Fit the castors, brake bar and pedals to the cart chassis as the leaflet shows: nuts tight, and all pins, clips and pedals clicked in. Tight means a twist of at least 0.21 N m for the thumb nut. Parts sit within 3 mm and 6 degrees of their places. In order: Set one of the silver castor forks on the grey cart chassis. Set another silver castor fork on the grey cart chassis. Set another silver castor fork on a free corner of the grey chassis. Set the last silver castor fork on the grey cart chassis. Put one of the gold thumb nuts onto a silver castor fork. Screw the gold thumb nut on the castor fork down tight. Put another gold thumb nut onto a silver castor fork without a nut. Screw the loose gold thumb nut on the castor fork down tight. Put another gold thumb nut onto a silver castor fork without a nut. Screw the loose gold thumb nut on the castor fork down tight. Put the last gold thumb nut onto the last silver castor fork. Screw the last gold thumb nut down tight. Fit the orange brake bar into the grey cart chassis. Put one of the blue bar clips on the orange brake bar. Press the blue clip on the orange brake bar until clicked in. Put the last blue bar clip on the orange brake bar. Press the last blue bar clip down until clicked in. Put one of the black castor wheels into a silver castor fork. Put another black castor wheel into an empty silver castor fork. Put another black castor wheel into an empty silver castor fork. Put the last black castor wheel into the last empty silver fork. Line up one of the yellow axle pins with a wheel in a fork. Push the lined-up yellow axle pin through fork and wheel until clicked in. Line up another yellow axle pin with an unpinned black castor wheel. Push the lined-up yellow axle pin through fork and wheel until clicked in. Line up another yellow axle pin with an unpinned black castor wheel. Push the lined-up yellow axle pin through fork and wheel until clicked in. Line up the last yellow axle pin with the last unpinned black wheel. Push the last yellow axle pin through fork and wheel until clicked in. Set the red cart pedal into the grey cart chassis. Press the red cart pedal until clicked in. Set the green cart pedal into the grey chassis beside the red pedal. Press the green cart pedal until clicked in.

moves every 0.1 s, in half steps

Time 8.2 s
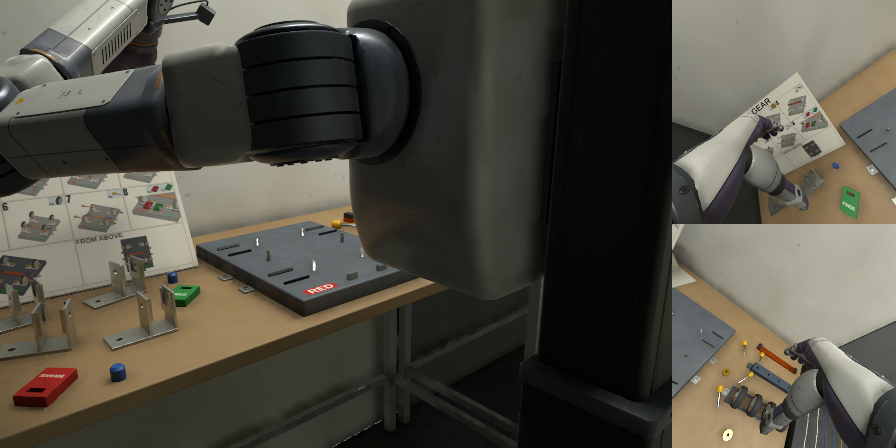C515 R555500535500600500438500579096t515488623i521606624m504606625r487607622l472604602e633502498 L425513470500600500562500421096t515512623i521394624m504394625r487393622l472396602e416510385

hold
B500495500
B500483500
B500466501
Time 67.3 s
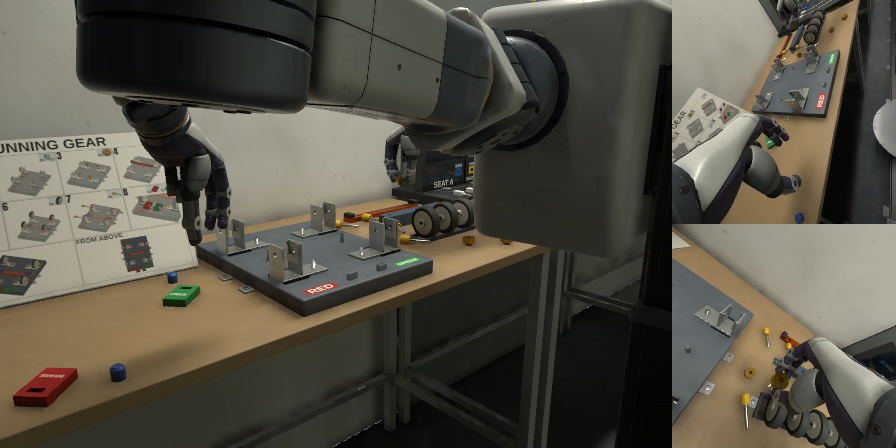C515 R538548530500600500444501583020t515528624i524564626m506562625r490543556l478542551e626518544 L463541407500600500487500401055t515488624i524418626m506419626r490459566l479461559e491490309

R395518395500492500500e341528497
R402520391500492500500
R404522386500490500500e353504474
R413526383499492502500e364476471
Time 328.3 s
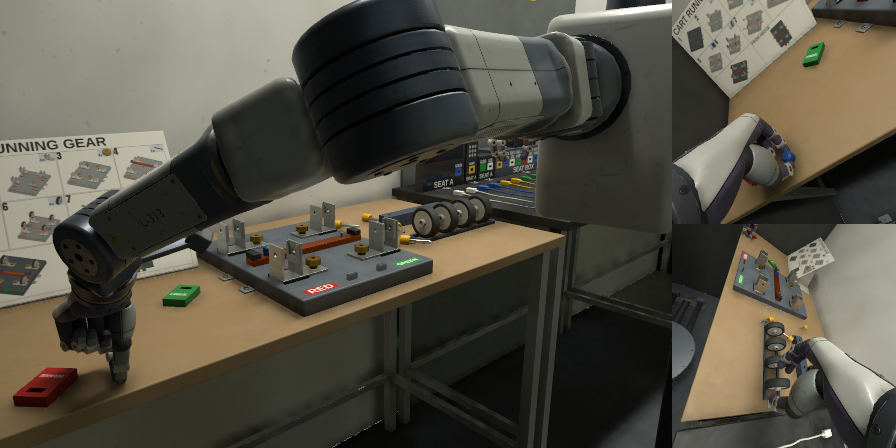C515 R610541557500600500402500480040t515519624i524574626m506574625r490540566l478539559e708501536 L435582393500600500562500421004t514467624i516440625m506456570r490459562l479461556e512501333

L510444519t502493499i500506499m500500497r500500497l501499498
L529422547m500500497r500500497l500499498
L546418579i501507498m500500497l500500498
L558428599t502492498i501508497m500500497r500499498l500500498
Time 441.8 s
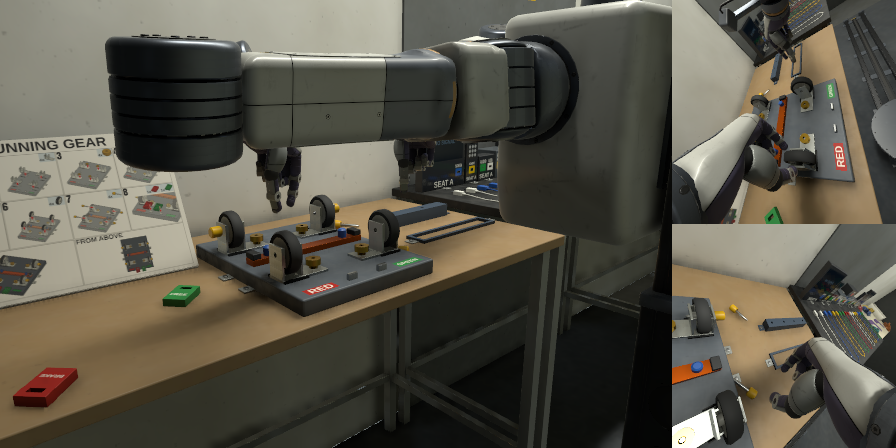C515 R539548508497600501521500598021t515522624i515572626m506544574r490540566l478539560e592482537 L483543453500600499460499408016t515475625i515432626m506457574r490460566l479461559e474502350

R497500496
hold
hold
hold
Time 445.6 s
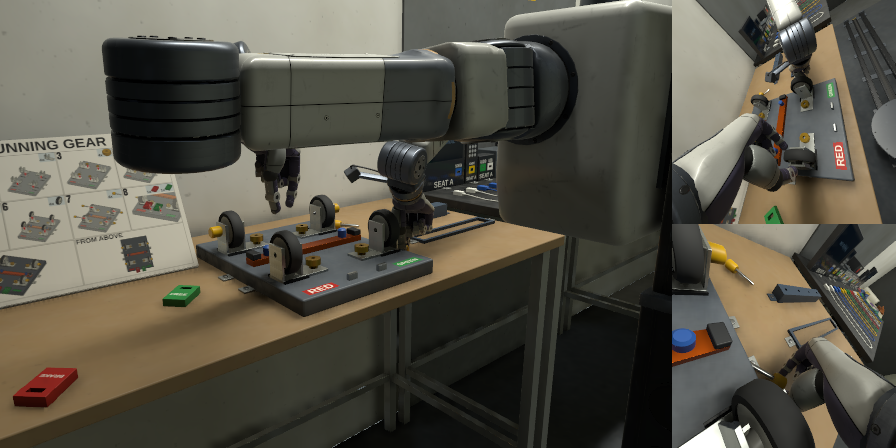C515 R540581508501600500533500595007t515530624i516561625m506544571r490540563l479539557e585499535 L483543452500600499460499408016t515475625i515432626m506457574r490460566l479461559e474502350

R500428500499496502500t502518495m500500497l501500498e515446506
R503392499499488502500m500500497r500500497l500500498
R507376499502470501500
R512380499502446501500i502482494m500500497r500501497l500500498
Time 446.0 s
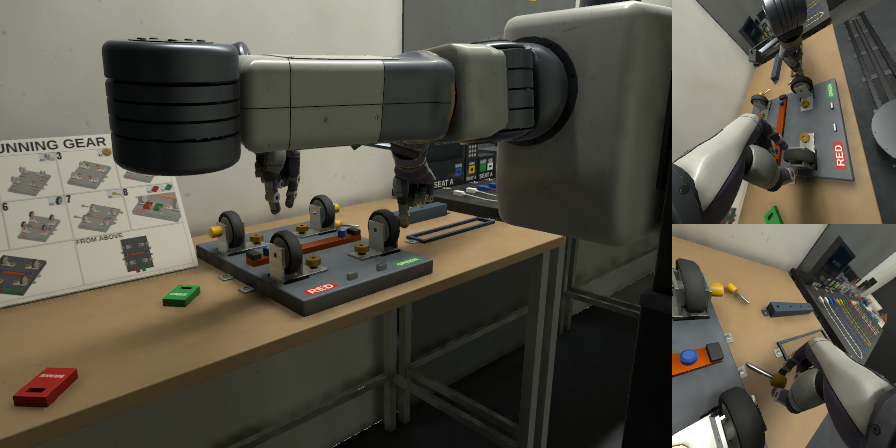C515 R540563508500600500524500597007t515530624i517561626m506544568r490540559l479539554e590487537 L483543452500600499460499408016t515475625i515432626m506457574r490460566l479461559e474502350

R516412500501428503500
R518450500498416504500m500500497l500501498e585454527
R517498502498414504500e585484532
R517538502499416502500m500501498r499501499
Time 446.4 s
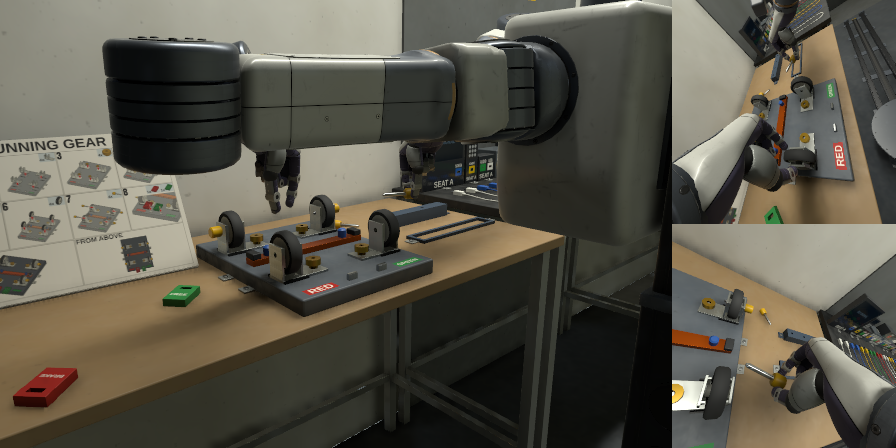C515 R543552509498600499472500596007t515530624i517561626m506544564r490541557l479540552e605477542 L483543452500600499460499408016t515475625i515432626m506457574r490460566l479461559e474502350

R513564500499434502500
R507570499499464502500m500501499l500501499
R503556499499488502500i501482493r500501499
R498534499
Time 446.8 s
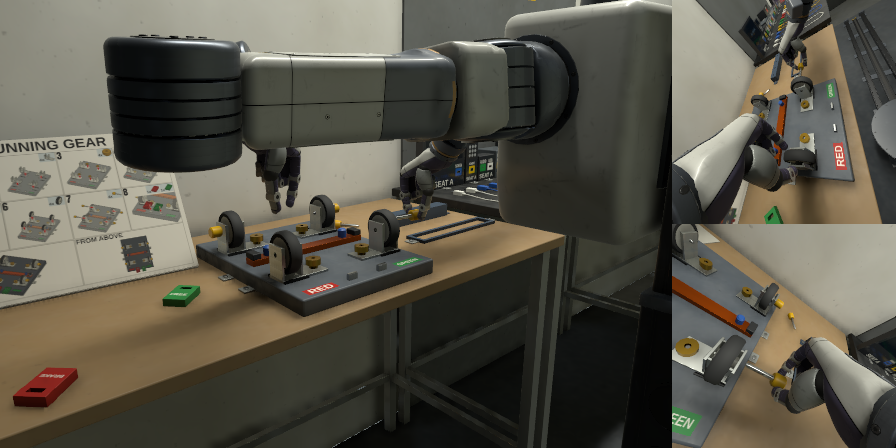C515 R545564508497600498445500583008t515530624i517561626m506545563r490542557l478541551e612485546 L483543452500600499460499408016t515475625i515432626m506457574r490460566l479461559e474502350

R498514499
R500504500
hold
hold
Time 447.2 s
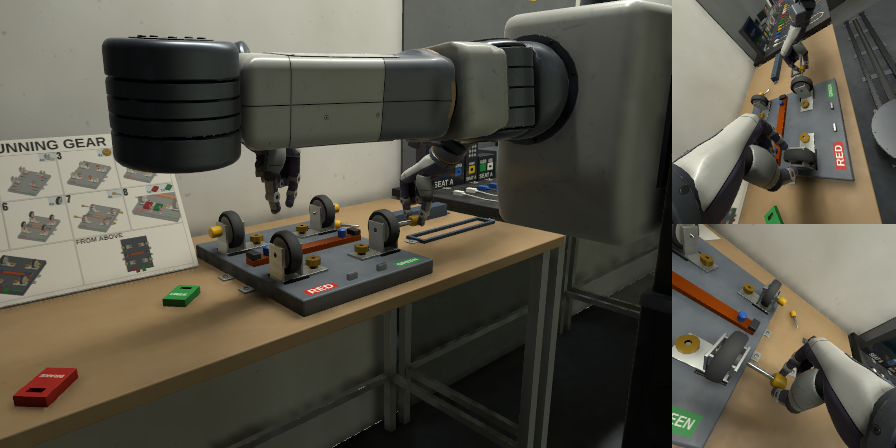C515 R545566508497600498445500583008t515530624i515561626m507545563r490542556l478541551e611486547 L483543452500600499460499408016t515475625i515432626m506457574r490460566l479461559e474502350

hold
R500500500500498500500
R498500499503494499500
R499500497504490497500e496490495
R496500495
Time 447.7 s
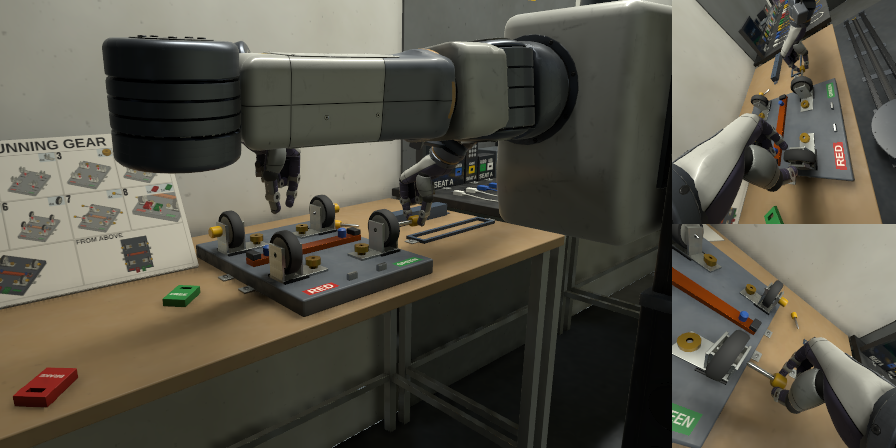C515 R545566508498600499442500582008t515530624i515561626m507545563r490542556l478541551e611486546 L483543452500600499460499408016t515475625i515432626m506457574r490460566l479461559e474502350

R494500494
R492500494
R494500494
R496500495
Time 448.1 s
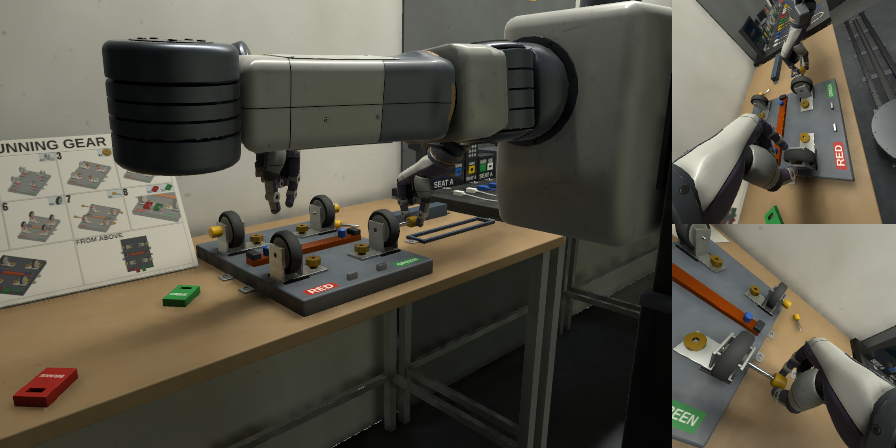C515 R544566507498600499441500581008t515530624i515561626m507545563r490542556l478541551e609485546 L483543452500600499460499408016t515475625i515432626m506457574r490460566l479461559e474502350

R493500496
R494500494
R492500494
R492500494
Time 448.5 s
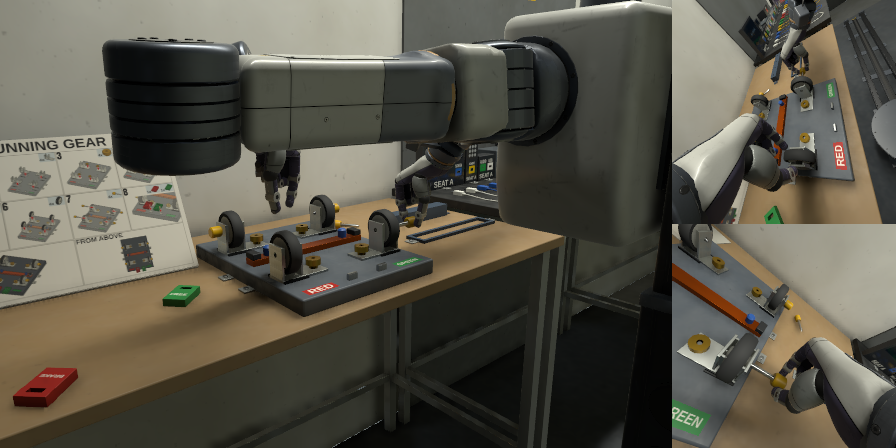C515 R542566506498600499441500581008t515530624i515561626m507545563r490542556l478541551e608486545 L483543452500600499460499408016t515475625i515432626m506457574r490460566l479461559e474502350

R490500493
hold
hold
hold
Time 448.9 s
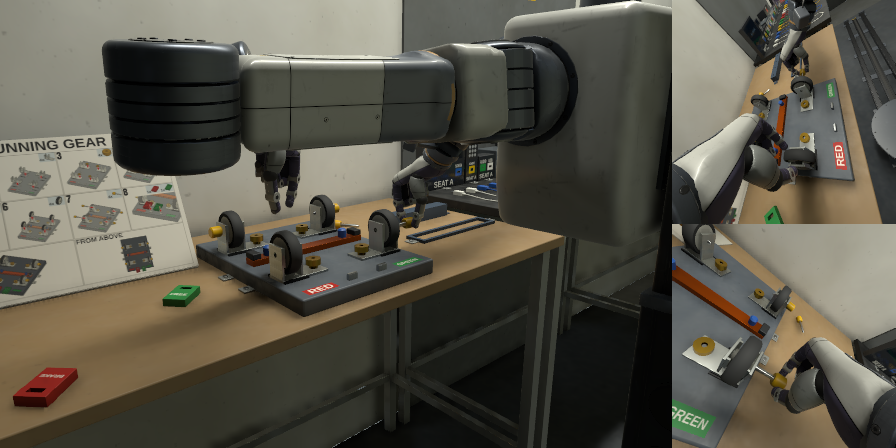C515 R541566505498600499441500581008t515530624i515561626m507545563r490542556l478541551e606486545 L483543452500600499460499408016t515475625i515432626m506457574r490460566l479461559e474502350

R495498497500498500500t503521493i504479492r500501500
R489498494t504528489i505473488
R487498491
R489500492t503529489i504472487
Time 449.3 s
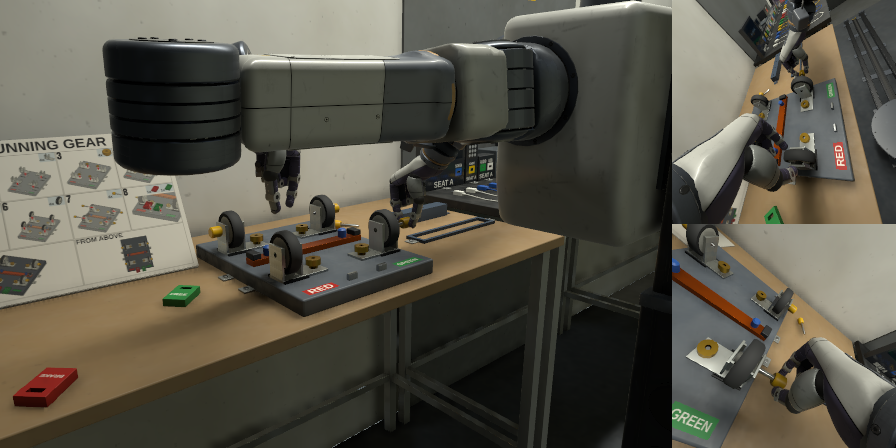C515 R540566504499600499440500580007t515531624i516561626m507545563r490543556l478541551e605486544 L483543452500600499460499408016t515475625i515432626m506457574r490460566l479461559e474502350

R491500491i505471487
R491500491t505528489
hold
hold
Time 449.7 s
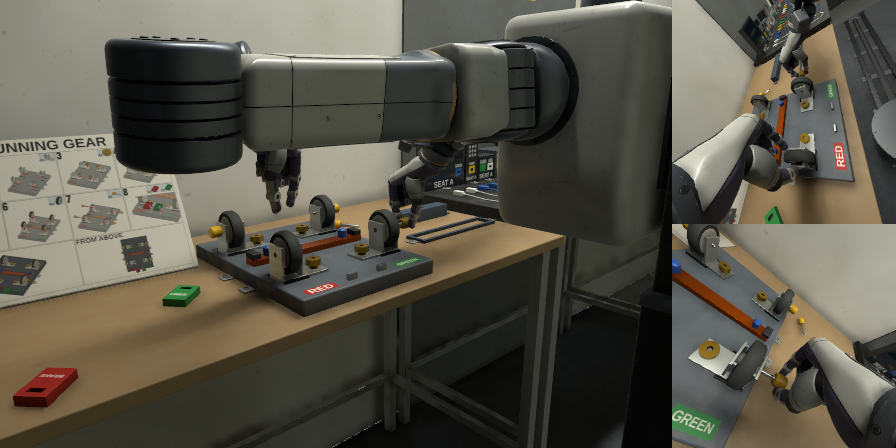C515 R539566504499600499441500580007t514531624i515561626m507545563r490543556l478541551e603486544 L483543452500600499460499408016t515475625i515432626m506457574r490460566l479461559e474502350

hold
R499500497t503515496i502485495
R504500502t500499500i500499500
R505500503t500498500i500502500
R505500503t500496500i500504500
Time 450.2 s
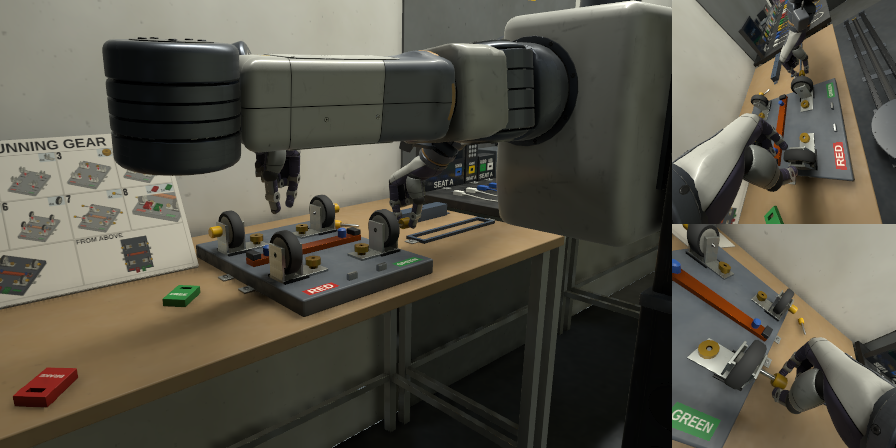C515 R539566504498600499440500580010t514529624i515563626m507545563r490543556l478541551e605486544 L483543452500600499460499408016t515475625i515432626m506457574r490460566l479461559e474502350

R510500507t501493500i500508499m500500502r500499502l500499501e512492504
R518500512m500501504r500500504l501497503e521490507
R526500514t501498500i500504499m500500505r500499504l501498505
R528502511m500500506r500497504
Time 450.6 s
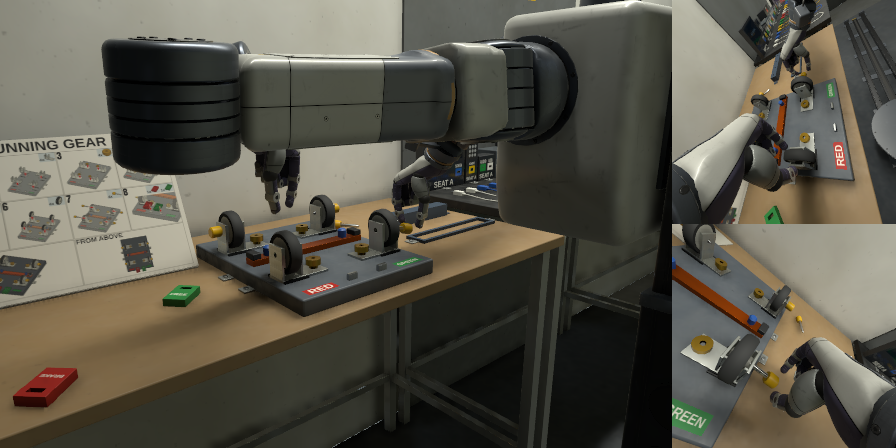C515 R542566506498600499440500580020t515523624i515570625m507546567r490542560l479539554e608485545 L483543452500600499460499408016t515475625i515432626m506457574r490460566l479461559e474502350

R528504494501498498500i500499500m500499505r500497504
R523506478502496496500r500499505l500501503
R508504472m500500502
R492502480m500500502r500500502l500500503
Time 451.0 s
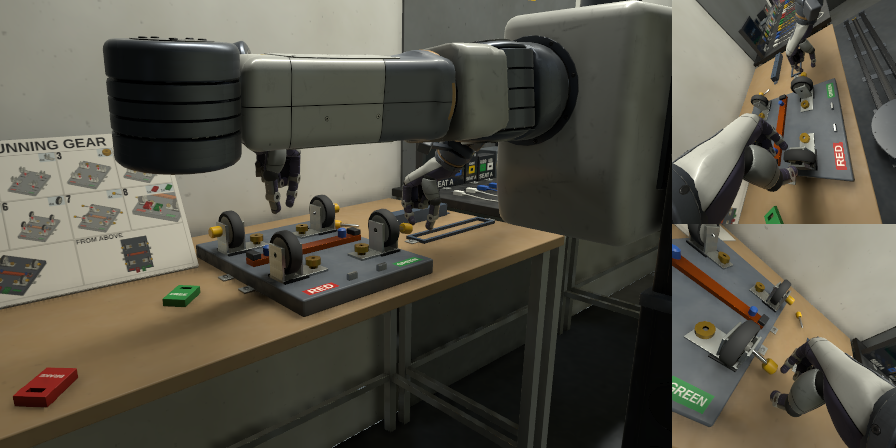C515 R547566504500600500439500579018t515524624i515570625m507545571r490540565l479540558e608486545 L483543452500600499460499408016t515475625i515432626m506457574r490460566l479461559e474502350

R482500483r500500501
R475500482
R468500474m500499501e456498481
R459498467
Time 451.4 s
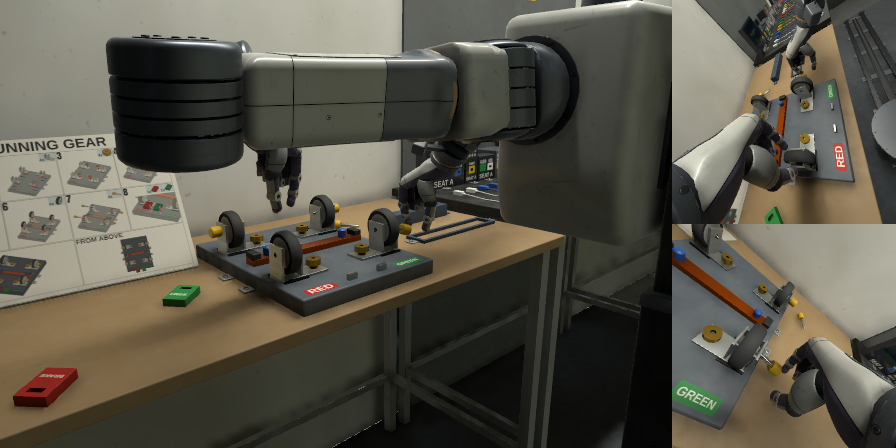C515 R545567502501600501440500580018t515524624i514571625m507544573r490540566l478539559e603486544 L484543453500600499460499408016t515475625i515432626m506457574r490460566l479461559e474502351

R453498464m500499501
R448498461i502496500
R450498462i502495500
Ri502494500
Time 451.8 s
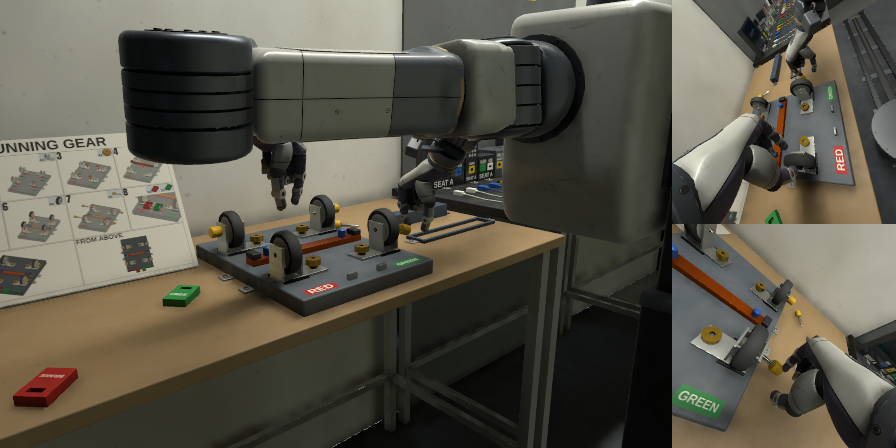C515 R544566501503600502444500583020t515524624i513575626m507543574r490540566l478539559e598486541 L485542454499600499460498408016t515475625i515432626m506457574r490460566l479461559e474502351

R488502493501500498500t500499500i503492499 B500500500
Ri502491499
hold
hold
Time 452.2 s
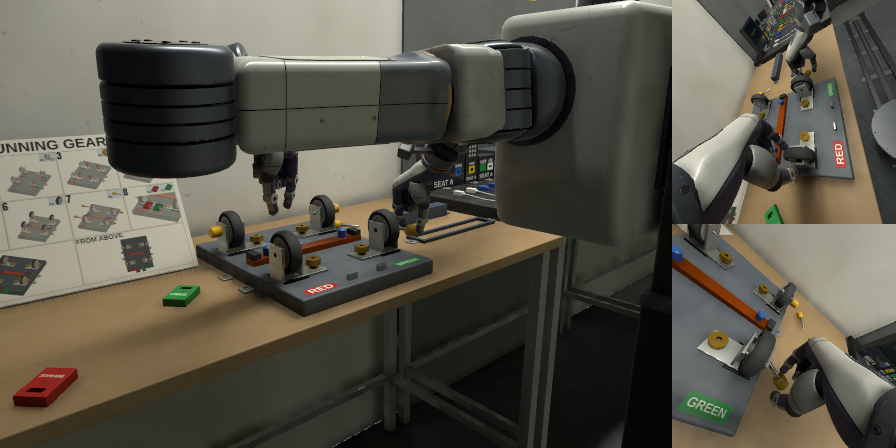C515 R542567500503600503444499583017t515523624i516568625m507543574r490540566l479539559e597486541 L483543452500600499460499408016t515475625i515432626m506457574r490460566l479461559e474502350

hold
Ri500499499
R494498499t500498500i500502499
R496494503499498502500i499503499
